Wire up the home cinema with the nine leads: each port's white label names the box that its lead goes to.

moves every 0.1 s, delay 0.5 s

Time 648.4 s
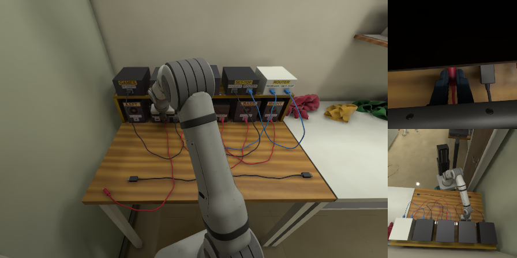C541 R460637428499592538600501501011e496539332 E479541

R500491497
R500481494
R500470488
R500464484500499500500
R501459477500497500500
R501460470500496500500
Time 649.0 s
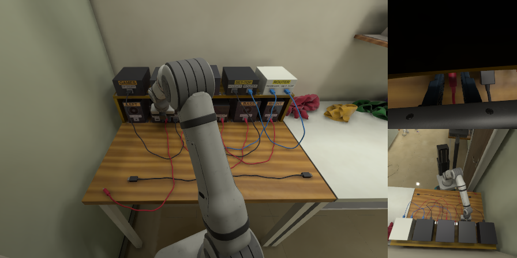C541 R460637429499592538600501501025e496539332 E479541

R500462464500494500500
R498465460500492500500
R496470455500490499500
R492477452499489499500
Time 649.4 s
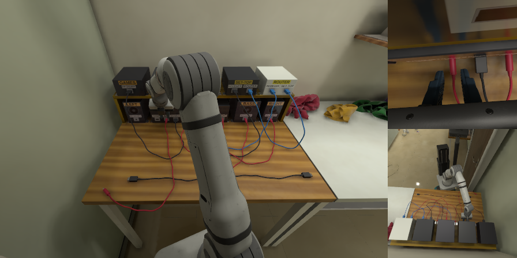C541 R460626424498592539600501502025e498534325 E479541

R486489450499488500500
R482500450499487500500
R478510451500487500500
R476516453500487500500
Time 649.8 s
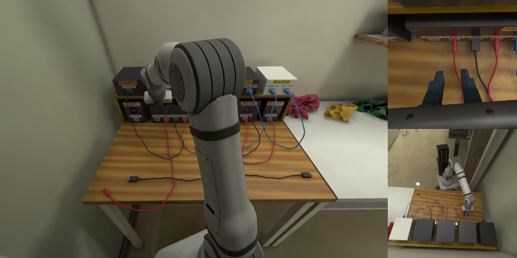C541 R460610409495592539599501511025e504525309 E479541

R475519454499487500500
R475519455499487500500
R475519454499486500500
R475518454499486500500
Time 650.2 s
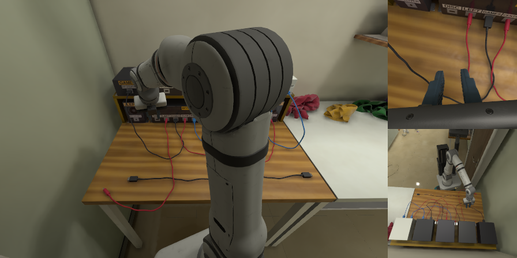C541 R455604388489592537596500528025e510520293 E479541

R474516453500486501500
R474514453500485501500
R474512452499485500500
R474511452499485500500
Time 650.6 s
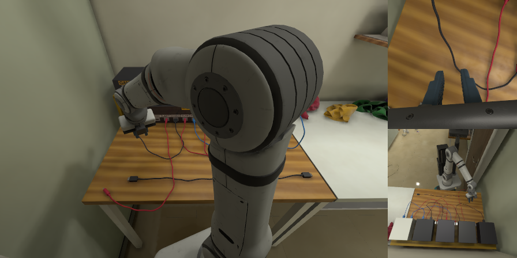C541 R444612368482592535589500546025e512519286 E479541

R475515455499486500500
R478519460499489500500
R483520471499493500500
R490517482500496501500
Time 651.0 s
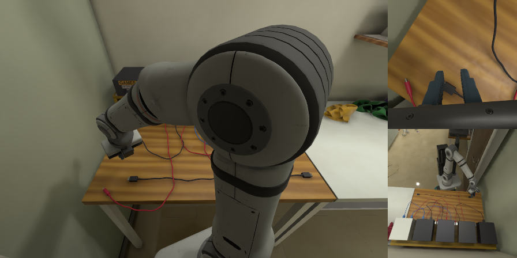C541 R434619348475592530577500564025e513518283 E479541

R496510492
R499503497
hold
hold
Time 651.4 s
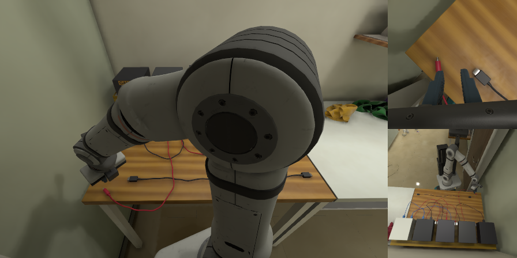C541 R423625329471592524563500577025e509519282 E479541

R495508503499501500500
R491516506499503500500
R490523506500503500500
R493523505500502500500
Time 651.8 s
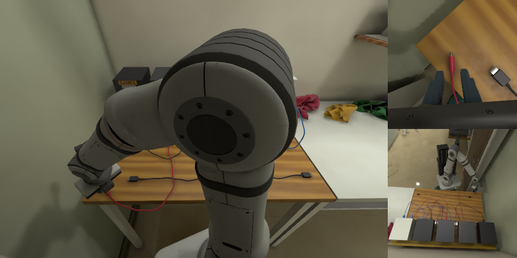C541 R421630324469592524561500580025e507519282 E479541

R496521503500501500500
R498517501
R500509500
hold
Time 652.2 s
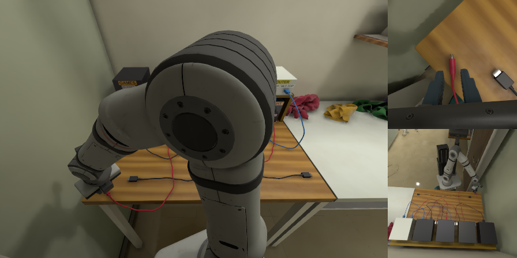C541 R419633325469592523562501578025e503520284 E479541

hold
R500500499500500500475
hold
R500500500
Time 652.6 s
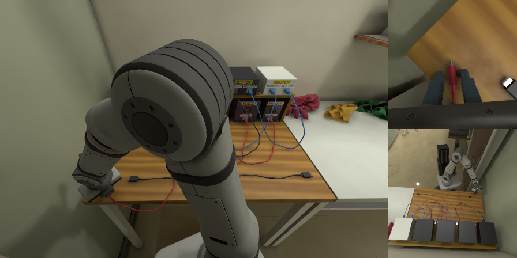C541 R417642327470592524564501577025e494522287 E479541

hold
hold
hold
hold
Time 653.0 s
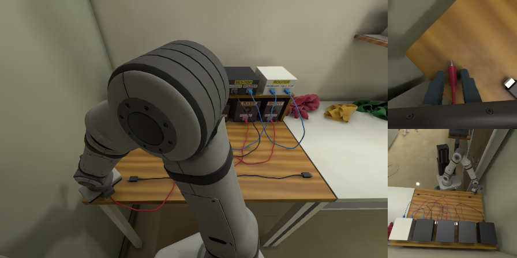C541 R416643327470592524564501577023e494522288 E479541

hold
R500490501500501500500
R501480504500503500500
R501467508500505500500
R500460514500507500500
R500465528500510500500
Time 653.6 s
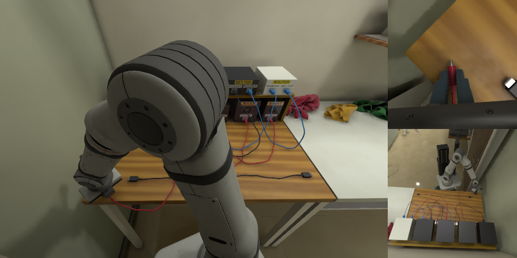C541 R416643327470592524564501577011e494522288 E479541

R500476542500513500500
R500490552500514499500
R501498555501514500500
R501502556501514500500
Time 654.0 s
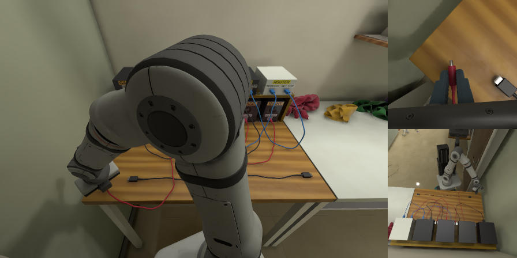C541 R417633329471592525568501574011e499521286 E479541

R501502556501514500500
R500502556501514500500
R500501556501514500500
R501501555501514500500
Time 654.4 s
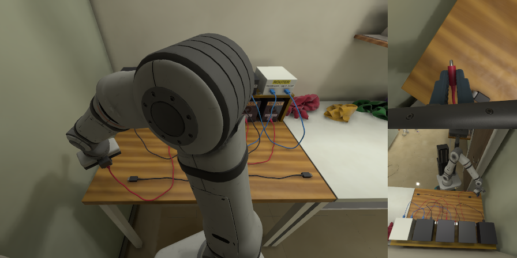C541 R417624347477593530580501560011e500521289 E479541

R501502555501513500500
R500502555500513500500
R500502555500514500500
R501505553501513500500
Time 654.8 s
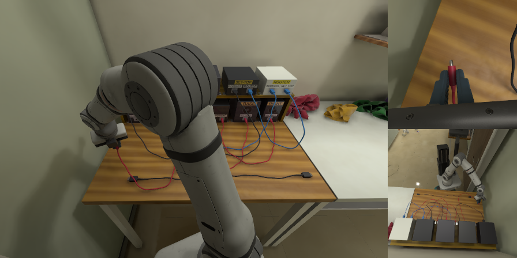C541 R417625371483592534591501542011e492525299 E479541

R501509549501512500500
R501516542501511500500
R500521535501509500500
R500521525500506500500
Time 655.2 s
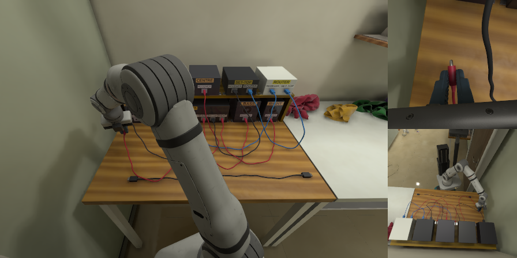C541 R418625395491593536597501523011e484532312 E479541

R500518516500503500500
R500510507
hold
hold
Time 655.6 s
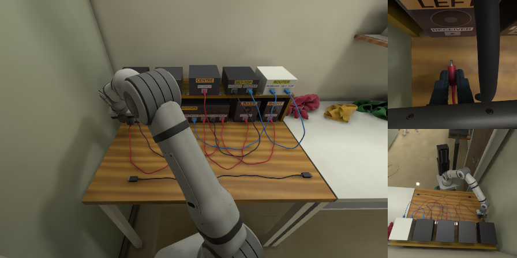C541 R418631415497592538600500506011e478543326 E479541

R500500500500501500500
R500500500
hold
R500499500500500498500
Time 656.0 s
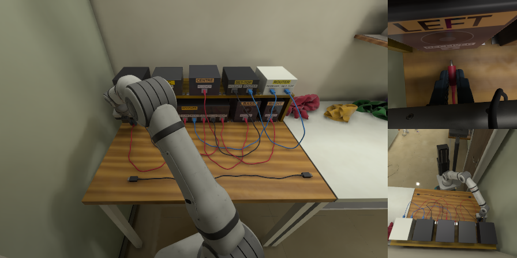C541 R418637421499592538600500501011e474550332 E479541

R500500500500500496500
R500501500500500495500
R500501499500500495500
R500500499500500495500
R500499503
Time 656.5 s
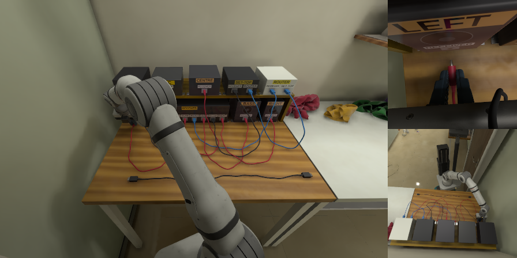C541 R418637421499592538600500501011e474550332 E479541

R501500508500500498500
R501501510
R500500508
R500499506
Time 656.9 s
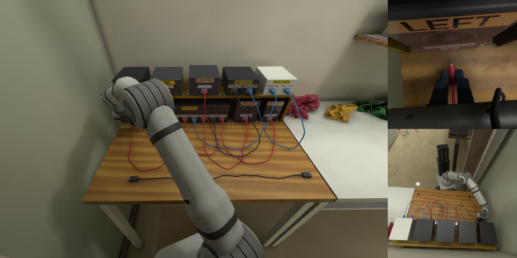C541 R418637421505592538600494500011e472552333 E479541

R500499506
R499500507
R499500507
R500500509
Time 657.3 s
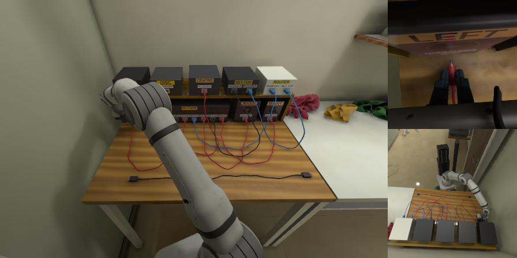C541 R418637423509592538600490500011e471554334 E479541

R500500512
R500501512
R500501510
R500500508
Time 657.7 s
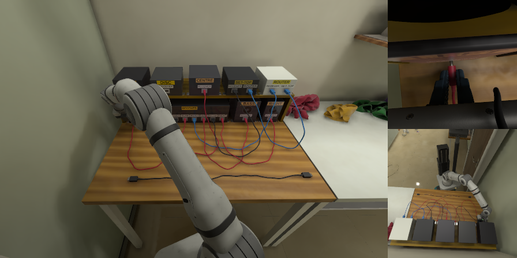C541 R418637426509592538600490500011e470556336 E479541

R501500504
R501500501
R501500499
R500500498
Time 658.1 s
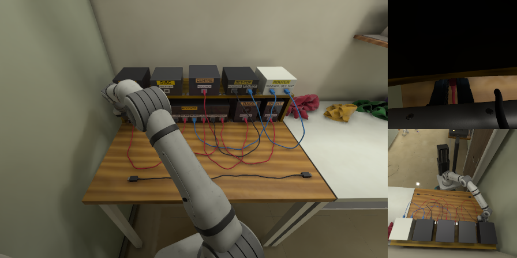C541 R418637428509593537599490500011e470559339 E479541

hold
hold
R500500500
R500500501499500500513
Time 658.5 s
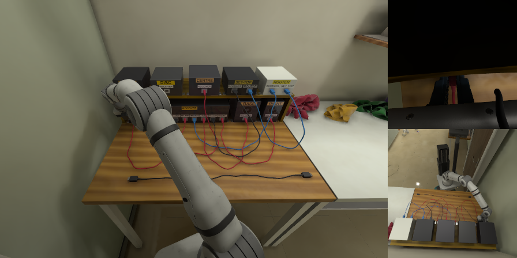C541 R418637428509592538600490501011e470558337 E479541

hold
R501500501
hold
hold
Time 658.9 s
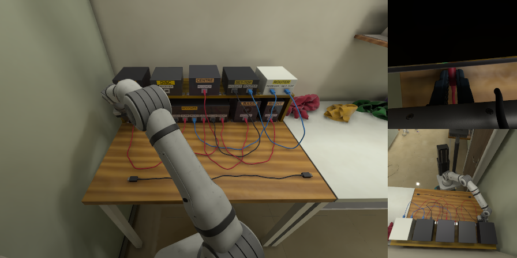C541 R418637427509592539600490500011e470557337 E479541

hold
R500497492500500501500
R500494482500499502500
R499489470500497503500
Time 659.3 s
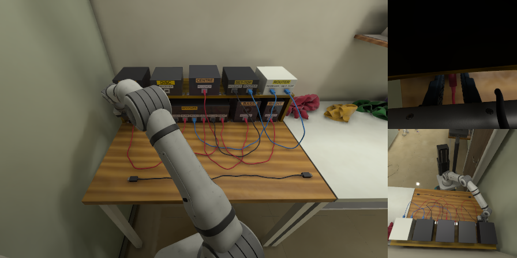C541 R418637428509592538600490500024e470558337 E479541

R499487461500494503500
R498485457500489503500
R499486457499484502509
R498487458499482502500
R498487458499482502500
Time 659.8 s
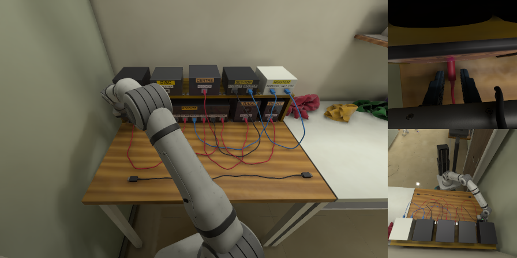C541 R418636424507592538600492501024e471554335 E479541

R500488459499482502500
R501489461499482502500
R503491463499482501500
R505492465499482501500
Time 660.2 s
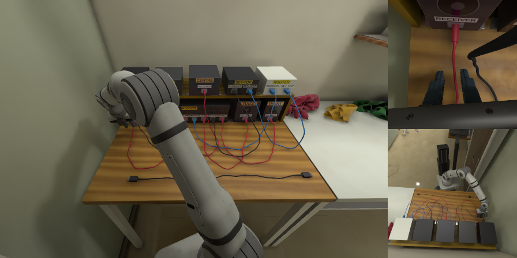C541 R417631407498592539599496516024e478541323 E479541

R507494468499482501500
R509495470499482501500
R511496472499481500500
R513497475499481500500
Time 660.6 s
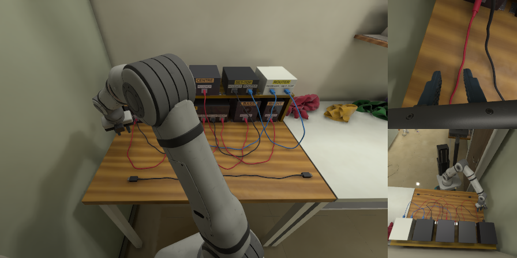C541 R417626390485592536591498542033e486531311 E479541

R515498476499482500500
R515499477500482500500
R515499477500481500500
R516499477500481499500
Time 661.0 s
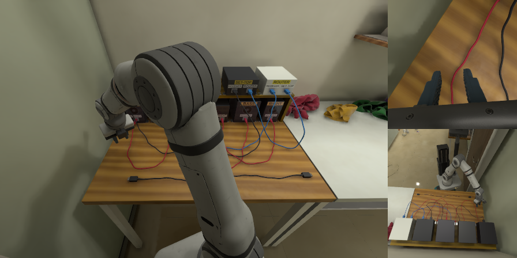C541 R420623376475592530576500565033e494525302 E479541

R516499476500482499500
R515499476500482500500
R516500477500481500500
R517503476500481500500
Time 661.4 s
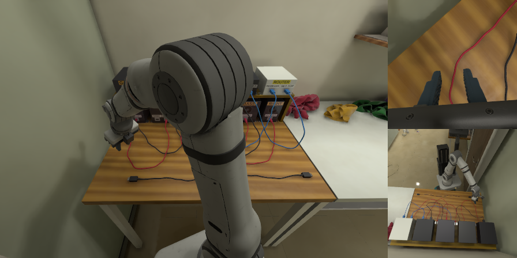C541 R426622365468592522556500583033e502522296 E479541

R517509475500482500500
R517515475499484499500
R515518480499488499500
R510516486500492500500
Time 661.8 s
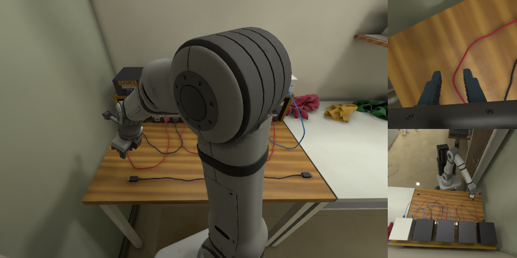C541 R433622355463592513531499595033e508520290 E479541

R505509492500496500500
hold
hold
hold
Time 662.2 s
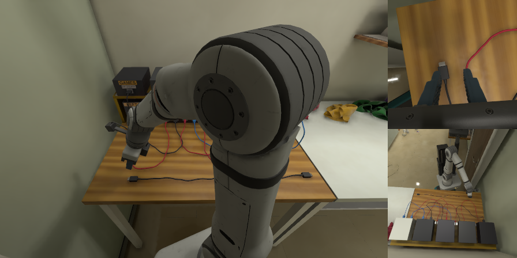C541 R440626345462592503506499600033e513519286 E479541

hold
R496508500
R491517500
R490523500
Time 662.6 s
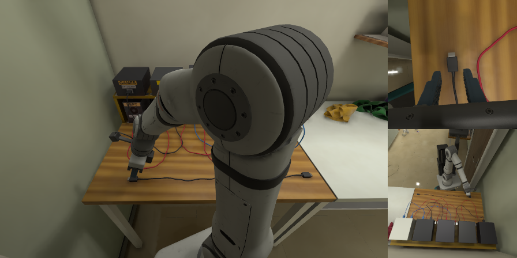C541 R443630341462592500498499600033e513519286 E479541

R492523500
R495521499
R498517499
R500509500
hold
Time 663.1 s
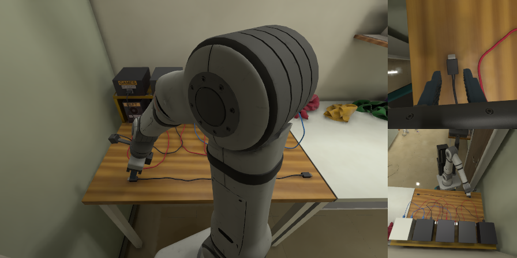C541 R441633341462592500498500600033e510519288 E479541

hold
R500500500500500500467
hold
hold
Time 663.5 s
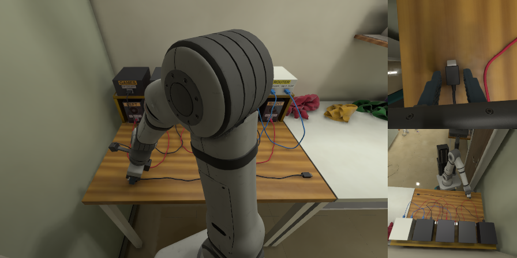C541 R438642340462592500498500600033e504521294 E479541

hold
hold
hold
hold
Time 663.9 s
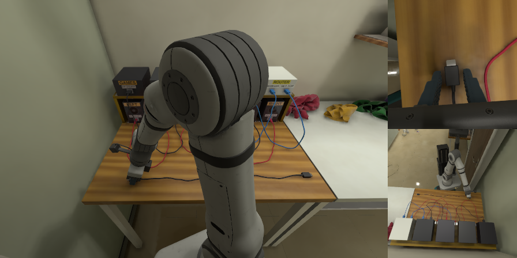C541 R438643341462592500498499600028e504521295 E479541

hold
R501490501500502500500
R501479503500505500500
R501466507500509500500
R500460512500513500500
R501465520500516500500
R503476527500518500500
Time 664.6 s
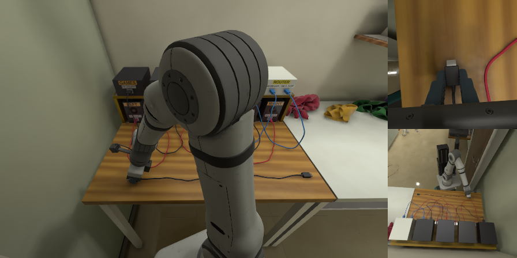C541 R438643341462592500498499600020e504521295 E479541

R503490533500519500500
R503498535500519500500
R503501537500519500500
R504501537501519500500
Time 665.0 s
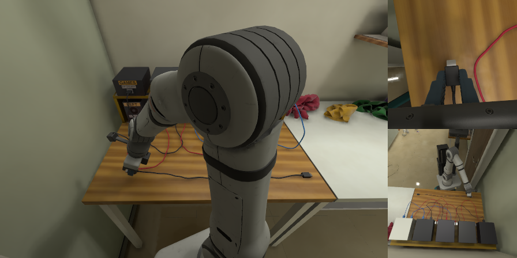C541 R439630344462592505511500599020e511519288 E479541

R505501537501519500500
R504502537501520500500
R504501537500520500500
R504501536500519500500
